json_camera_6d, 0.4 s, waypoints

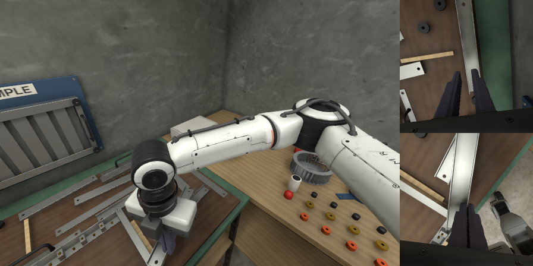R -74 270 382, 0 86 51, 95 16 -26, 1. L -676 251 371, -1 85 52, -70 -37 60, 20. Base. Camera 513, 0 -86 -52
{"right": {"position": [-0.074, 0.270, 0.382], "rotation": [0.308, -0.489, 0.816, 0.951, 0.160, -0.264], "gripper": 0.001}, "left": {"position": [-0.676, 0.251, 0.371], "rotation": [-0.710, 0.364, -0.602, -0.704, -0.374, 0.604], "gripper": 0.020}, "base": [0.000, 0.000, 0.000]}

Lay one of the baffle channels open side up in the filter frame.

{"right": {"position": [-0.137, 0.286, 0.354], "rotation": [-0.366, -0.477, 0.799, 0.931, -0.188, 0.314], "gripper": 0.000}, "left": {"position": [-0.676, 0.251, 0.371], "rotation": [-0.710, 0.365, -0.602, -0.704, -0.374, 0.604], "gripper": 0.020}, "base": [-0.001, 0.000, 0.000]}
